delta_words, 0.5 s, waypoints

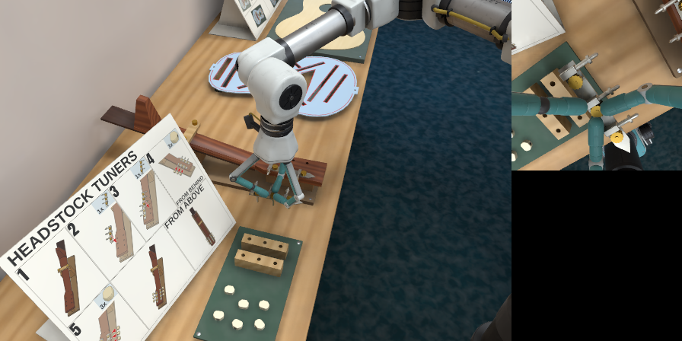R 38 725 656, 0 100 0, 99 0 16, 12, tips 0 -16 165, 10 5 167, -9 4 167. Base. Camera 1668, 0 69 72, 100 0 0

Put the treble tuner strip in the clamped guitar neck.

R right 48 up 7 away 141 tipaway 0 close 12t500506497i489495494m509496495 B500501500
